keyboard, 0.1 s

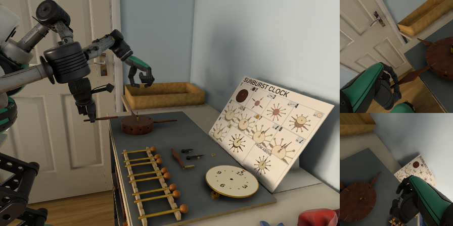R -107 248 963, 8 97 -25, 96 0 30, 8, tips 18 31 106, 18 63 108, 6 44 74, -10 40 66, -21 39 59. L -313 390 938, 5 99 10, 28 8 -96, 0, tips 17 -37 106, 21 -53 108, 7 -45 63, -10 -43 55, -22 -42 51. Base. Camera 457, 1 34 94, 100 -3 0

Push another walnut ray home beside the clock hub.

L> a1 f8 w1 thumb 0 -2 -1 index 0 2 -1
